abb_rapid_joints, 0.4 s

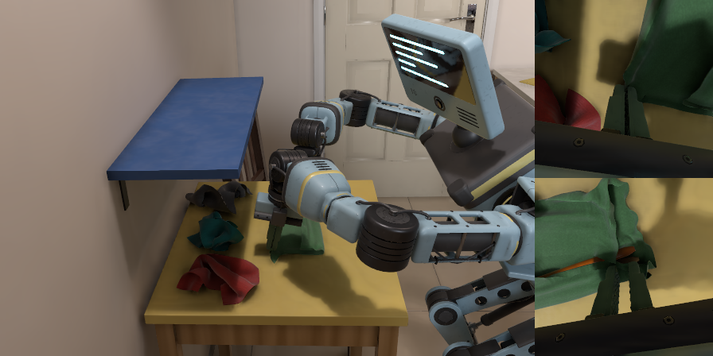R joints 141 24 -89 93 -81 94 -111, 559 -85 28, 1 1 -100, 0 -100 -1, 13. L joints 141 24 -91 83 88 -88 -30, 646 111 31, 22 1 -98, -98 0 -22, 2. Torso joints 176. Base. Camera 561 1156 715, 8 -90 -44, -100 -6 -5
T_ROB_R: MoveAbsJ [141.0,24.3,-89.3,92.8,-80.7,93.9,-110.9], vmax, fine, tool0;
T_ROB_R: g_MoveTo 12.9;
T_ROB_L: MoveAbsJ [141.0,23.7,-90.9,83.3,87.8,-88.4,-30.1], vmax, fine, tool0;
T_ROB_L: g_MoveTo 2.0;
Set_torso [176.5];
Set_base [0.0,0.0,0.0];

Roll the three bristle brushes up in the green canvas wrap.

T_ROB_R: MoveAbsJ [142.3,23.7,-88.3,90.9,-79.6,95.6,-111.8], vmax, fine, tool0;
T_ROB_R: g_MoveTo 23.9;
T_ROB_L: g_MoveTo 2.6;
